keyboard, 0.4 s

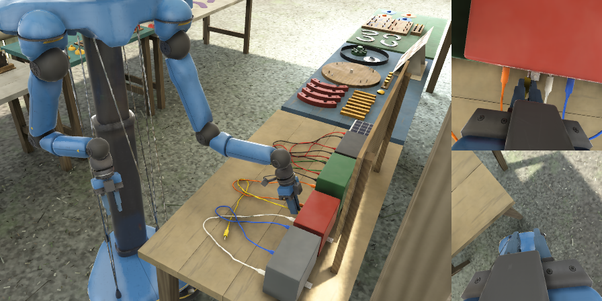R -363 962 1004, 20 91 -35, -87 0 -50, 30. L 301 1019 1088, 33 92 -19, -50 0 -87, 12. Base. Camera 1079, 2 57 82, 100 -4 0

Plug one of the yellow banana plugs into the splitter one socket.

L> d20 s11 k1 l1 x12
